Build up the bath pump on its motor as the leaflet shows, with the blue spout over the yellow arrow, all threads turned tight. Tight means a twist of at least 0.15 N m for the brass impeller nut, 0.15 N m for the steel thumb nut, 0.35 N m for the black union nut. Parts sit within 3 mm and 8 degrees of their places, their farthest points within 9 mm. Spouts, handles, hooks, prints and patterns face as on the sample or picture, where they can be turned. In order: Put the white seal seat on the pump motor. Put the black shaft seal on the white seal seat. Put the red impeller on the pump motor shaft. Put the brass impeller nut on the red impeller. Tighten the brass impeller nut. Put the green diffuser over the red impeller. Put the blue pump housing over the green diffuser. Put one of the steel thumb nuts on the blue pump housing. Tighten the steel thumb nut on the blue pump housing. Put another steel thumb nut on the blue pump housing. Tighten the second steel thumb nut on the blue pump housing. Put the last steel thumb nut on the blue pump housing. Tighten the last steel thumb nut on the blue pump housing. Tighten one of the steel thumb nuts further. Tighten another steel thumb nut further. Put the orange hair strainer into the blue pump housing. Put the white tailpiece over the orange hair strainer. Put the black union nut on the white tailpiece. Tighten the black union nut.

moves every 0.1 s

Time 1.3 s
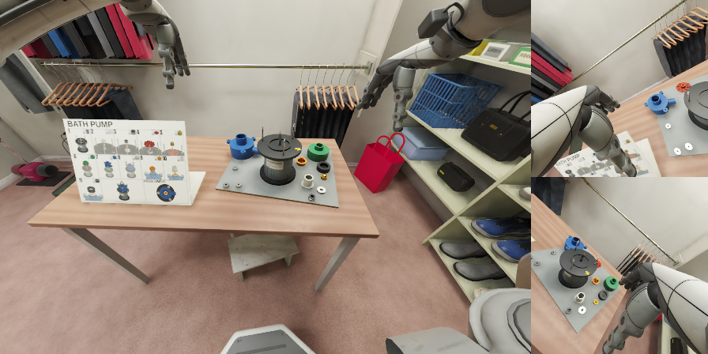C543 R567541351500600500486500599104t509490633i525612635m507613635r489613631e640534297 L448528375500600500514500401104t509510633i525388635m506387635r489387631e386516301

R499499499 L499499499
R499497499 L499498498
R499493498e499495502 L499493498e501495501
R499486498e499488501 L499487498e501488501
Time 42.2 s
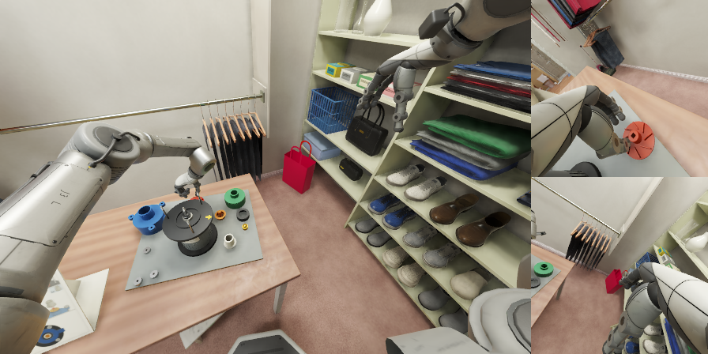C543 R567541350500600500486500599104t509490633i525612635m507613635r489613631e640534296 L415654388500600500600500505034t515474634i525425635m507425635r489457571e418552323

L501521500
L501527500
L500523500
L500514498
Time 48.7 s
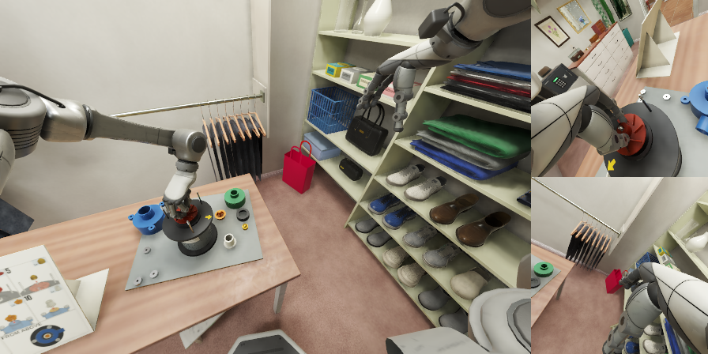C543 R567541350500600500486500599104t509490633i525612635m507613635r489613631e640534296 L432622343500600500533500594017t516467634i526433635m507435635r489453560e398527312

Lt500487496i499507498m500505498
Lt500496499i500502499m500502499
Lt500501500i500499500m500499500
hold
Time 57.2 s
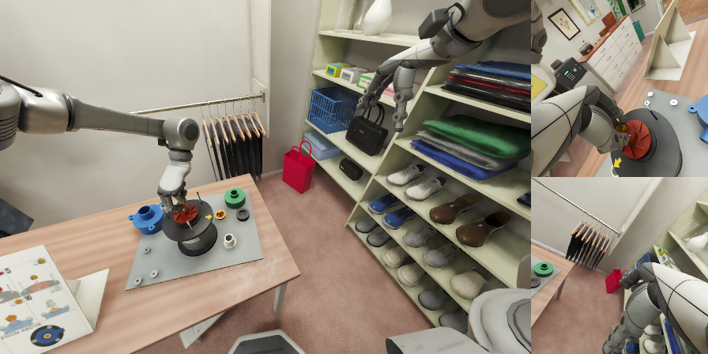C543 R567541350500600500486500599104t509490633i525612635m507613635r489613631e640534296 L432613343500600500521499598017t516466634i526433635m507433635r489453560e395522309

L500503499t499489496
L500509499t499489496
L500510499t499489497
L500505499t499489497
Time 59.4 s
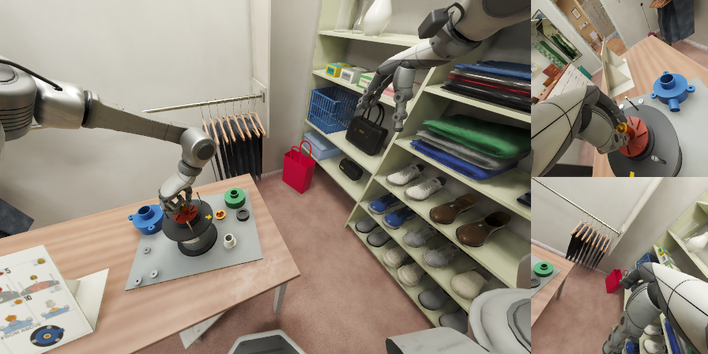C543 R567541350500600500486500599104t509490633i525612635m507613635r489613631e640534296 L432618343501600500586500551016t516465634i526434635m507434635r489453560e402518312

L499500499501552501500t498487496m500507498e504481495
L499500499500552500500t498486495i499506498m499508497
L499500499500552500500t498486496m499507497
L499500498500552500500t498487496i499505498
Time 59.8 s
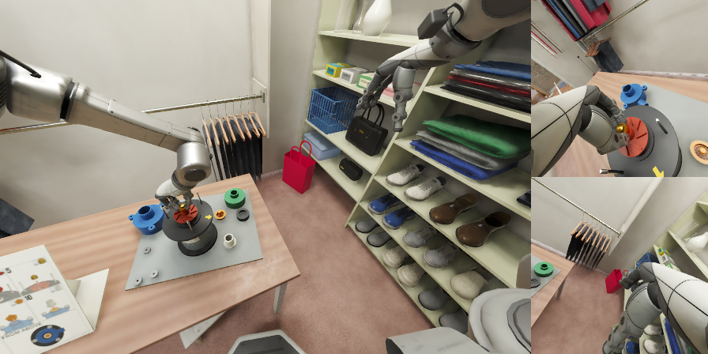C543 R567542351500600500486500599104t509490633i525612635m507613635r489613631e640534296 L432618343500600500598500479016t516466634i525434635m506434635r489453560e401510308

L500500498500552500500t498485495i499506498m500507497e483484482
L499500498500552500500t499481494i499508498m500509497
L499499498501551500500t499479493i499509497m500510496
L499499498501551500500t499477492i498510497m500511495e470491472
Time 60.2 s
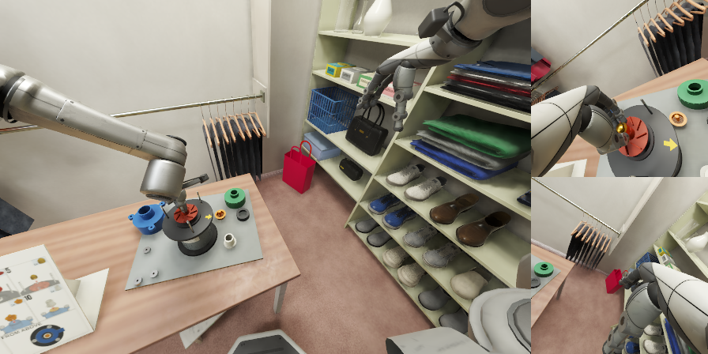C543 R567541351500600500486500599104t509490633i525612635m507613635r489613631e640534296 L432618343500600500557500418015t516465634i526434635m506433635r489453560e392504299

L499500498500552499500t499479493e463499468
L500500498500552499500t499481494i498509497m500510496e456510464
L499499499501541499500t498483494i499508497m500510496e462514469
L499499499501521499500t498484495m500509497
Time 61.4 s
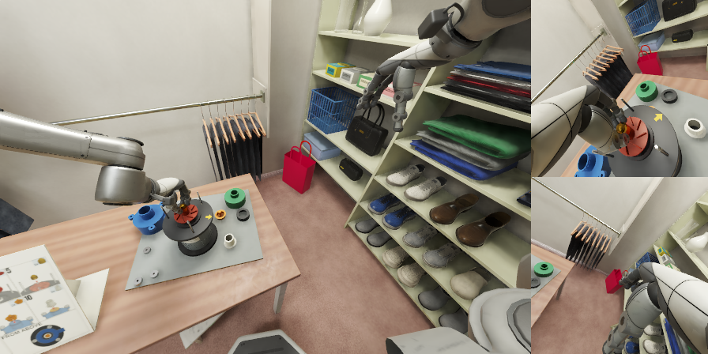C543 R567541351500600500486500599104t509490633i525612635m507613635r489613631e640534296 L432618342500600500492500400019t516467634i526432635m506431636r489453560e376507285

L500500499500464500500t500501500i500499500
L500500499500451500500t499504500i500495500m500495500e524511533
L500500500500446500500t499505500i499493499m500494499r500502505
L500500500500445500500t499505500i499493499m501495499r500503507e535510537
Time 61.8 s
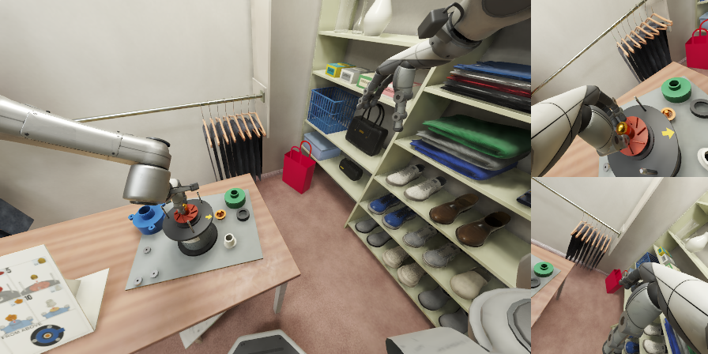C543 R567541351500600500486500599104t509490633i525612635m507613635r489613631e640534297 L432618343501600500551500414026t515470634i526428635m506427636r489454561e383511296

L500500499500446501500i499498500m500499500r500503507
L500499499499446501500r500501506
L499499499499445501500r500500504
L499500500500445500500e520519520
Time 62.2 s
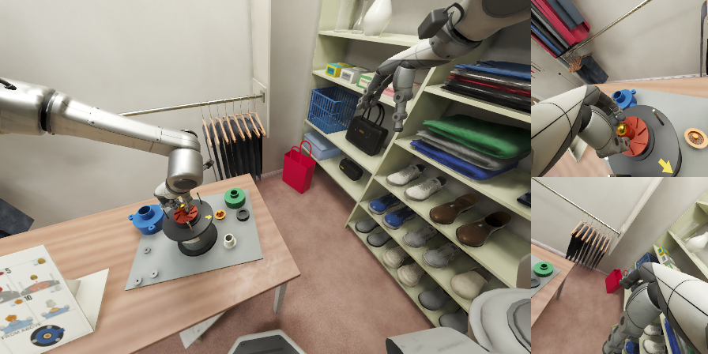C543 R567541350500600500486500599104t509490633i525612635m507613635r489613631e640534296 L432618342500600500596500474031t515473634i525425635m506426636r489457570e394517307

L499500500500445500500
L499500500500446500500r500500501
L499500499499446500500
L498500499499446500500
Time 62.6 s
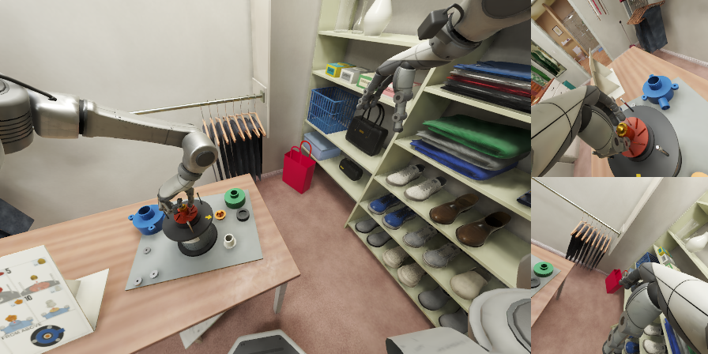C543 R567542350500600500486500599104t509490633i525612635m507613635r489613631e640534296 L432618343500600500587500549031t515473634i525426635m506426636r489456571e397525311

L498500499500446499500e492520500
L498500499501447499500
L498499498500446499500
L498499498500446499500
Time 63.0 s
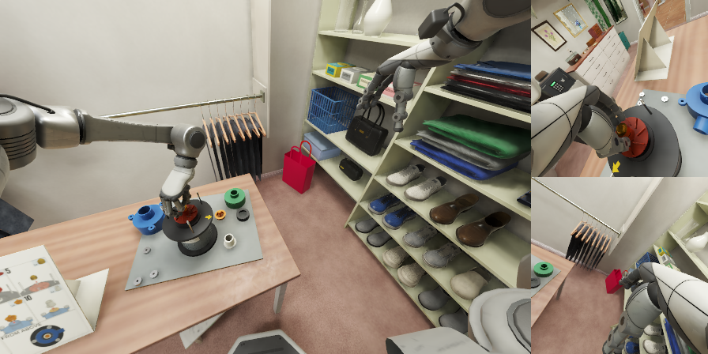C543 R567541350500600500486500599104t509490633i525612635m507613635r489613631e640534296 L432618342500600500528500596031t515473634i525426635m506426636r489456571e392532310

L498500498500446499500e476510485
L498500499501446499500
L499499499501447499500
L499500498500446499500
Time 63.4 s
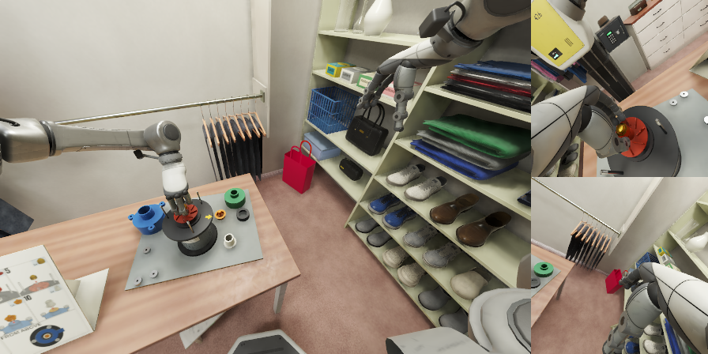C543 R567541350500600500486500599104t509490633i525612635m507613635r489613631e640534296 L432618342499600500453500588031t515473634i525426635m506426636r489456571e381535302

L498500498501446499500
L498500498501446499500
L499499498501446499500
L500499498501446499500e474490463
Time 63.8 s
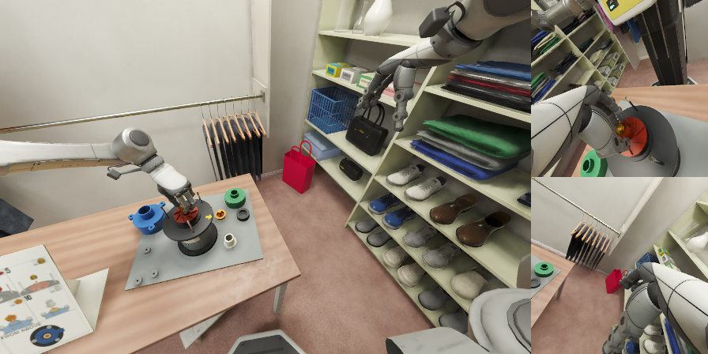C543 R567541350500600500486500599104t509490633i525612635m507613635r489613631e640534296 L432618342499600499405500530031t515473634i525426635m506426636r489456571e368535287

L500499498501446499500
L500498498502458499500
L500498498502478499500
hold
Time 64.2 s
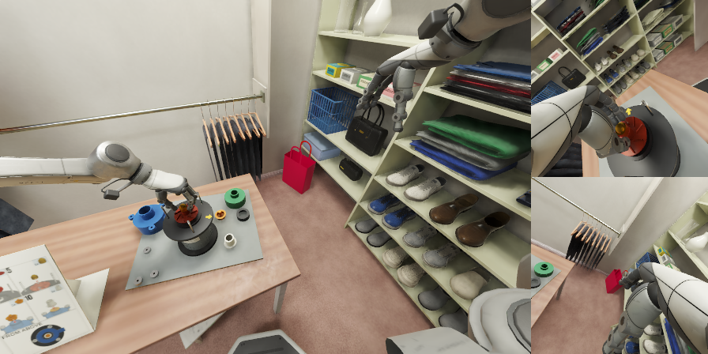C543 R567541351500600500486500599104t509490633i525612635m507613635r489613631e640534297 L432618343500600500404500473031t515473634i525426635m506426636r489456571e362530277

hold
hold
L500500498500502500500t500498500i500502500m500504499
L500500498500505500500t501496500i500504500m500506499
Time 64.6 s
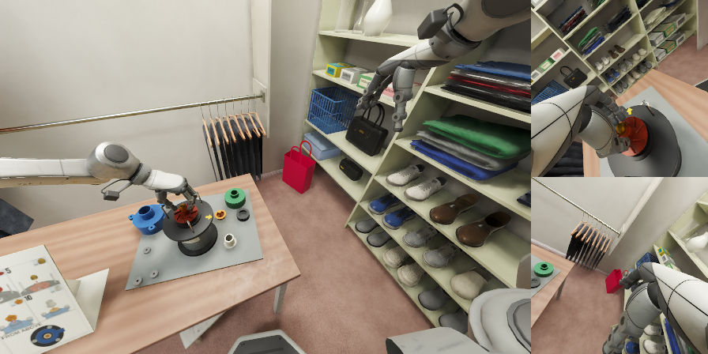C543 R567542351500600500486500599104t509490633i525612635m507613635r489613631e640534296 L432618342500600500404500474030t515472634i525426635m506427635r489456571e361530276

L499500498500513500500m500505500
L499499499500522500500t500497500i500504500m500504500
L499500499500537501500t500497500i500504500m500499500
L500500500500549501500i500504500
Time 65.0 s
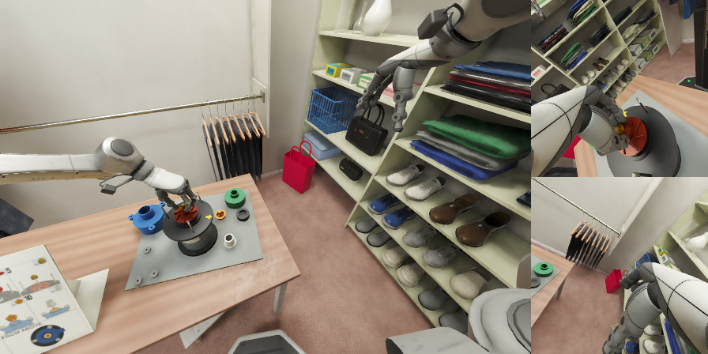C543 R567541351500600500486500599104t509490633i525612635m507613635r489613631e640534296 L431618342500600500400500505022t515468634i525431635m506430636r489456571e364533282

L500500500500556500500t500497500
L500500500500557500500t500492498i500503499m500506498r500500499e535506543
L500499499500557501500t502478492i499510496m500514495r500500497
L501498500500557501500t504464483i497518493m499520491
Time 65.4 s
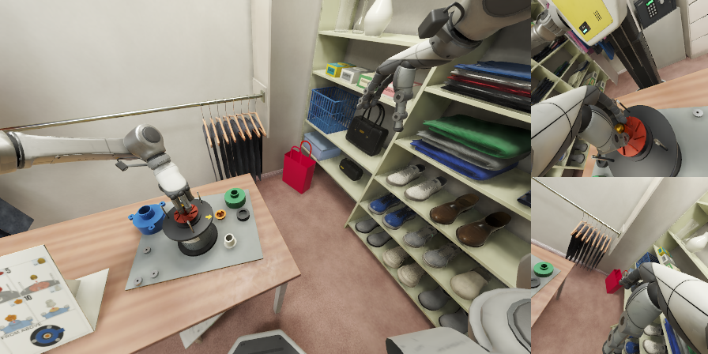C543 R567541350500600500486500599104t509490633i525612635m507613635r489613631e640534296 L431618342501600501434500575016t516465633i525434635m506431635r489456570e376536297

L501498500500557502500t505462480i497519492m499520490r500500497
L501498499500557502500t505462481m499520491r500500497
L502498498500558502500t504464482i497517493r500500497e535489524
L503498498500558501500t503467484i498512495m501518492r500500497
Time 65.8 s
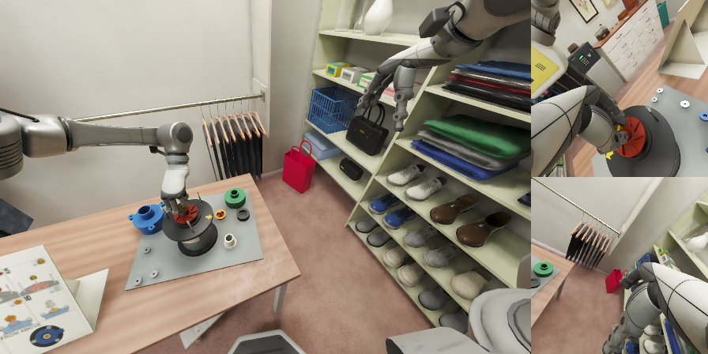C543 R567541350500600500486500599104t509490633i525612635m507613635r489613631e640534295 L431618343501600500509500600011t516463633i525438633m504433634r489456566e389534308

L503498497500558501500t502472488i498509497m502515494r500499497
L502498496500557501500t501477491i499506498m502512495r500499497
L502498496501557501500t500482493i499503499m501510496r500499497e517479505
L501498496501557501500t500487496i499501500m500508497r500499497
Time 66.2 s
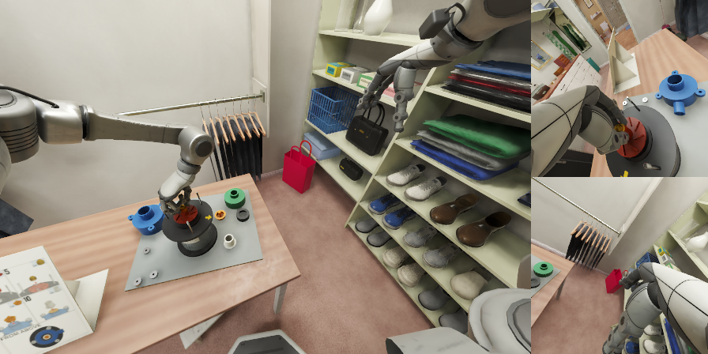C543 R567542350500600500486500599104t509490633i525612635m507613635r489613631e640534295 L432618343501600500579499561013t516464633i526437634m507432635r489455563e396527311

L501498495500558501500t499491497i499500500m500506498
L500498495500558500500t499491498r500499498
L499499495500557500500t500490498r500499499
L499499495501557500500t500485495i499505498m500508497e484480483
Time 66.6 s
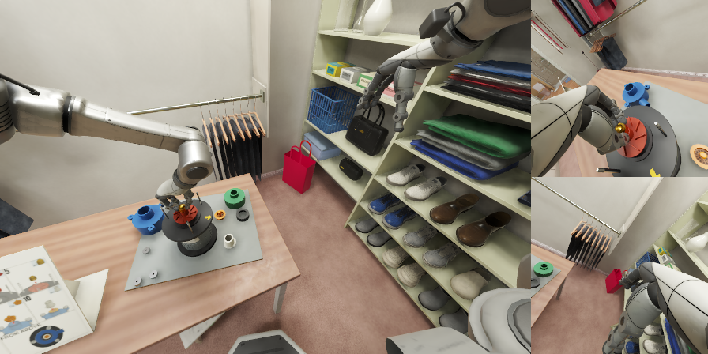C543 R567541350500600500486500599104t509490633i525612635m507613635r489613631e640534296 L432618343500600500599500485016t516466634i525435635m507432635r489454560e395519308

L499499496501558500500t501481493i499506498m500509496e479481478
L498499496500558500500t501482494e471484472
L497498496500558500500t501482494e466488466
L497498496500557499500t501479492i499507497m499511495e464490462
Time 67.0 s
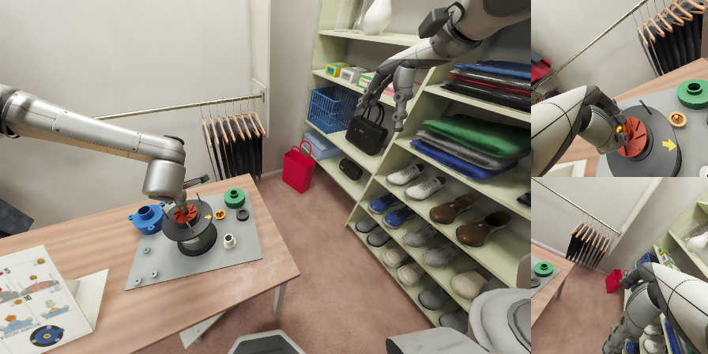C543 R567541350500600500486500599104t509490633i525612635m507613635r489613631e639534296 L432618343499600499556500417015t516465634i525435634m508432635r489454560e384512298

L497498496500557499500t501478492e465490460
L497498496501554499500t501479492i499507498e473490464
L496498497501535499500t501478492i498508498m499512495
L497498498501514498500t502477491i498510497m499514494
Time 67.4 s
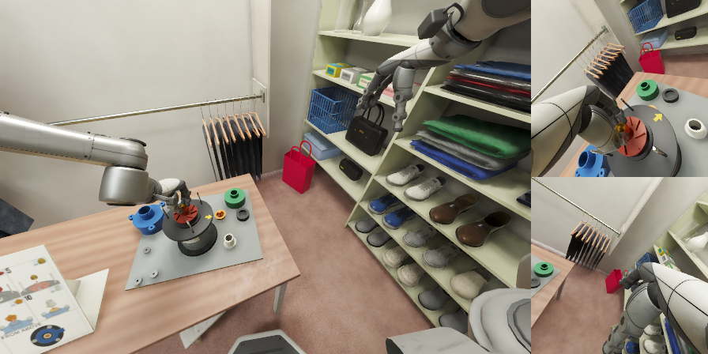C543 R567541351500600500486500599104t509490633i525612635m507613635r489613631e640534297 L432618342499600500490500401015t516464633i526434635m507431635r489454560e375508285

L497498499t501477491
Lt501478492i498509497m499513495
Lt501484495i499506498m499510496
L497498498500498500500t500494499i499502500m500503499
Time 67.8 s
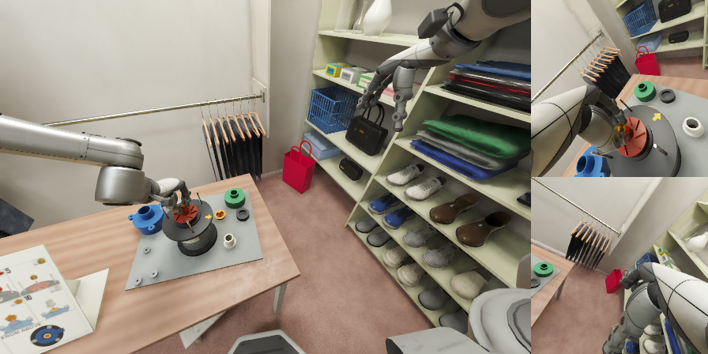C543 R567541351500600500486500599104t509490633i525612635m507613635r489613631e640534296 L432618342500600500488500401015t516464633i526435635m507432635r489454560e374509284

L497499498500497500500t500501500i500499500m500499500
L497499498500494500500
L497499499500488499500
L499499499500472499500t500500499i500500499m500499500
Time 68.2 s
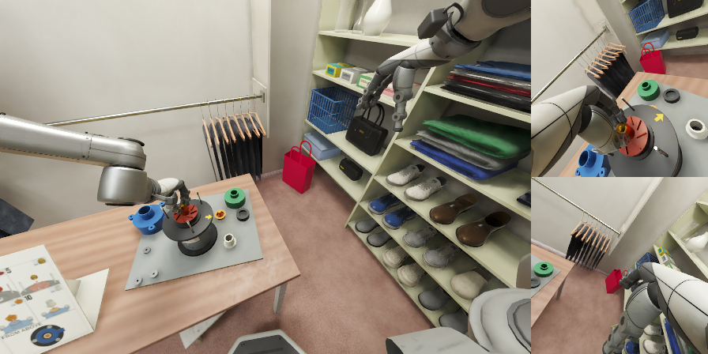C543 R567541351500600500486500599104t509490633i525612635m507613635r489613631e640534296 L432618342500600500497500400019t516466634i526432635m507430636r489454560e374509285

L500500499500457499500t500502500i500498500m500497500e521509529
L500500499500448500500t499506500i499494500m500495500r500501503
L500499499500446501500t499507500i499493500m500497500r500502506
L501499499500446501500t499505500r500502508e535511536
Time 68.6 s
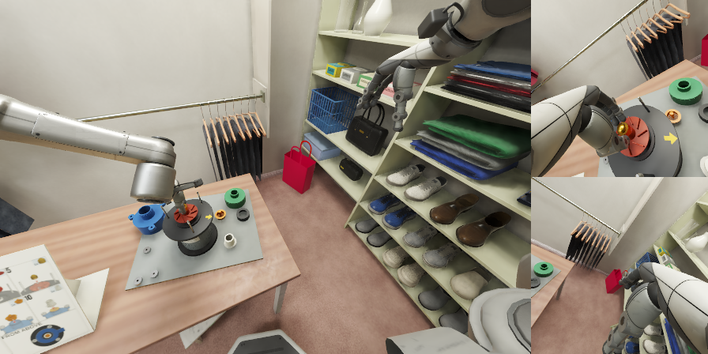C543 R567541351500600500486500599104t509490633i525612635m507613635r489613631e640534296 L432618343501600500561500421029t515471634i526427635m507426635r489455563e384513297

L500500499500446500500i500498501m499500500r500502507
L500500499500445500500t500500501i500500501r500501505
L499500499499445500500
L499500499499446500500r500500502e517518517
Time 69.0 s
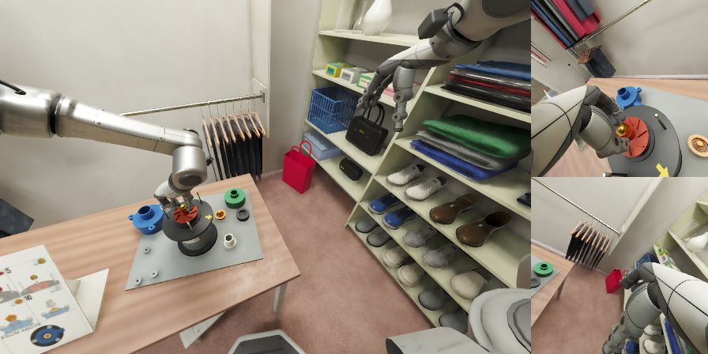C543 R567541350500600500486500599104t509490633i525612635m507613635r489613631e640534296 L432618343500600500599500486032t515473634i525425636m507426636r489457570e394520308

L499500499500446500500
L500499499500446500500
L499500499500446500500
L498500499500446500500
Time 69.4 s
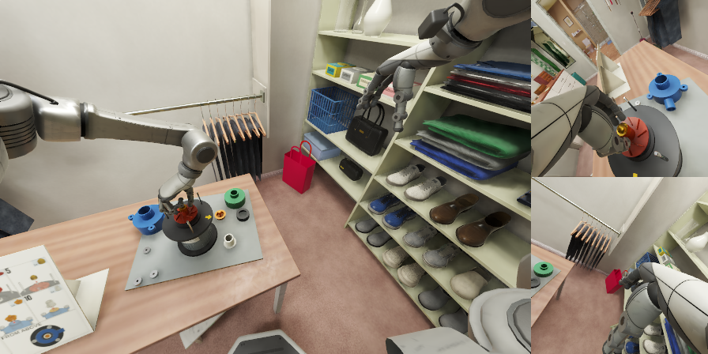C543 R567542350500600500486500599104t509490633i525612635m507613635r489613631e640534296 L432618342500600500586500551031t515473635i525425636m506426636r489457571e396528311

L498500499500446499500
L498500499500447499500e486515494
L498500499501446499500
L498499499501446500500
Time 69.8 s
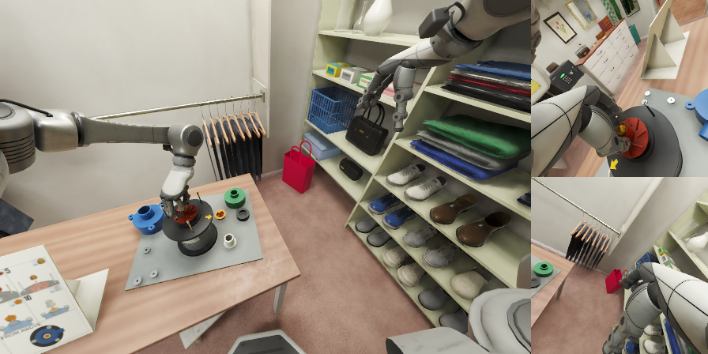C543 R567541350500600500486500599104t509490633i525612635m507613635r489613631e640534296 L432618342499600500516500599031t515473635i525425636m506426636r489457571e391534309

L498500498501446499500
L498500498501446499500
L498500498501446499500
L498499498501446499500e467502469
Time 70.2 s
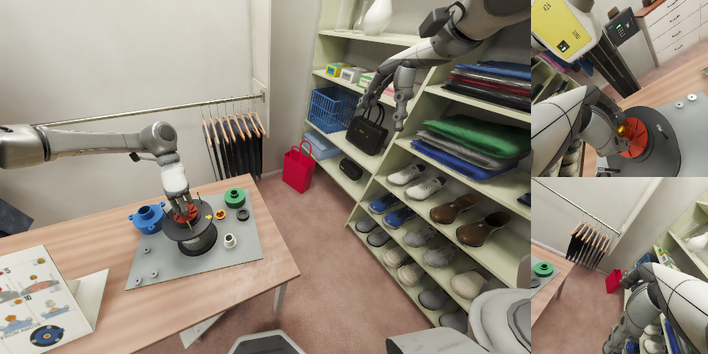C543 R567541350500600500486500599104t509490633i525612635m507613635r489613631e640534296 L432618342499600500443500582031t515473635i525425636m506426636r489457571e378537300

L498500498501446499500
L499499499501445499500
L499500498501445499500e472493462
L500499498502446499500
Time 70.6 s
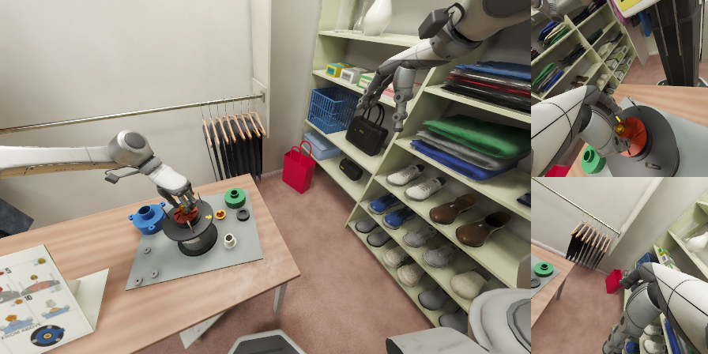C543 R567541350500600500486500599104t509490633i525612635m507613635r489613631e640534296 L432618342499600498402499518031t515473635i525425636m506426636r489457571e366535285

L500498498502450499500
L500498498502467499500
L500499499502487499500
hold
